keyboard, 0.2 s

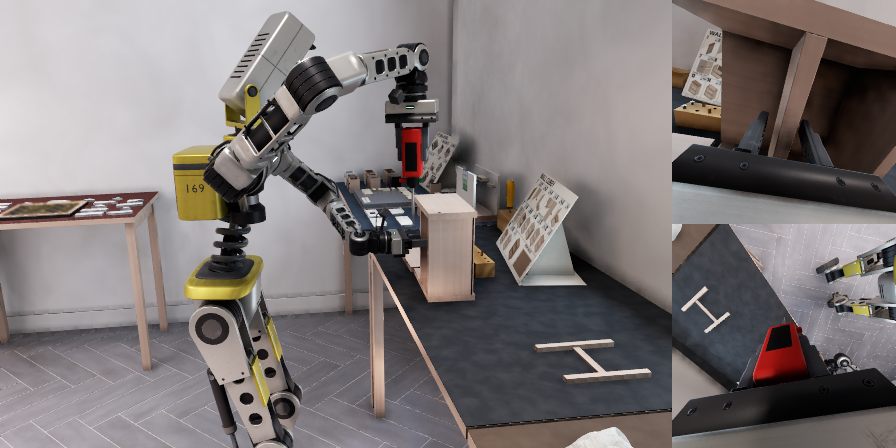R 164 193 1321, 1 100 -1, -96 1 28, 42. L 260 491 1661, 100 0 4, 4 -1 -100, 44. Base. Camera 1432, -1 25 97, 100 3 0

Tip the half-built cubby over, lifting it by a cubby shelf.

R> x10
